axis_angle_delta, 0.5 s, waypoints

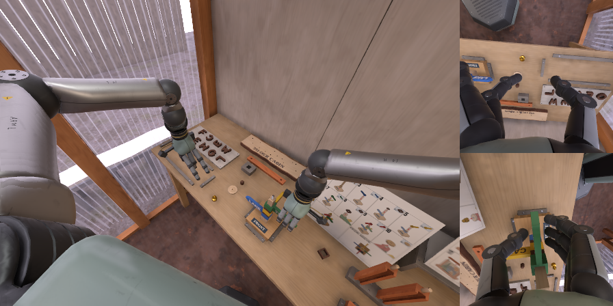R 472 -77 175, -10 3 -99, -92 39 10, 27, tips 0 -23 145, 23 21 146, 0 22 146, -23 22 147. L 501 370 282, -2 -3 -100, 40 91 -4, 48, tips 0 34 145, 23 -102 129, 0 -32 147, -23 -102 129. Base. Camera 131 32 836, 64 26 -73, 37 -93 0

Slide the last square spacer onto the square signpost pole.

right position: -1.0 -3.6 4.8; rotation: -0.02 -0.02 -1.00 1.5; gripper: 5.2; thumb: 0.0 -1.2 0.0; index: 0.0 1.3 0.0; middle: 0.0 1.3 0.0; ring: 0.0 1.3 0.0
left position: 0.0 0.0 0.0; rotation: 1.00 -0.01 -0.03 0.1; gripper: 4.9; thumb: 0.0 0.1 0.0; index: 0.0 0.0 0.0; middle: 0.0 0.0 0.0; ring: 0.0 0.0 0.0
base: 0.0 0.0 0.0
